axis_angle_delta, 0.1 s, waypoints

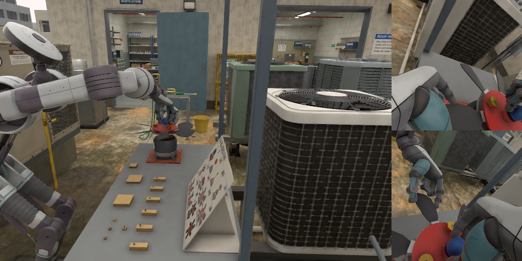R 725 139 233, 1 -1 -100, 82 58 0, 35, tips 21 30 153, 34 85 154, 9 86 155. L 742 298 183, -30 -83 -47, -92 13 36, 46, tips 22 -13 153, 21 -101 155, 8 -56 79. Base. Camera 752 -1294 637, 10 94 -31, 99 -10 2

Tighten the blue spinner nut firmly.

right position: 0.2 0.0 0.2; rotation: 0.03 0.03 1.00 18.9; gripper: 3.4; thumb: 0.0 0.0 0.0; index: 0.0 0.0 0.0; middle: 0.0 0.0 0.0
left position: 0.0 0.0 -0.1; rotation: -0.50 0.06 -0.87 0.1; gripper: 3.0; thumb: 0.0 -1.0 0.0; index: 0.1 0.9 0.0; middle: 0.0 0.1 0.1
base: 0.0 -0.1 0.1
